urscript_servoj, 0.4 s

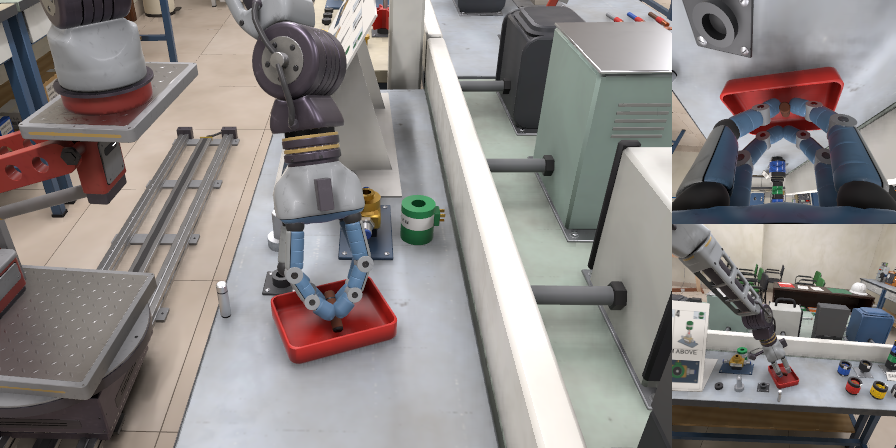R joints 43 46 92 -32 21 -35, 786 -517 36, 16 -40 -90, 94 35 1, 7, tips 18 -10 146, 18 13 146, -18 4 146, -18 -7 146. Torso joints 370. Base. Camera 866 -1019 463, -12 83 -54, 99 13 -2
servoj([0.7463, 0.8020, 1.6122, -0.5542, 0.3691, -0.6149])
rq_move(241)
set_thumb([0.018, -0.010, 0.146])
set_index([0.018, 0.013, 0.146])
set_middle([-0.018, 0.004, 0.146])
set_ring([-0.018, -0.007, 0.146])
set_torso([0.370])
set_base([0.000, 0.000, 0.0000])

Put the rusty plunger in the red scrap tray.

servoj([0.7455, 0.8063, 1.6176, -0.5674, 0.3632, -0.6004])
rq_move(237)
set_thumb([0.018, -0.011, 0.146])
set_index([0.018, 0.014, 0.146])
set_middle([-0.018, 0.005, 0.146])
set_ring([-0.018, -0.008, 0.146])
set_base([0.000, 0.000, 0.0001])
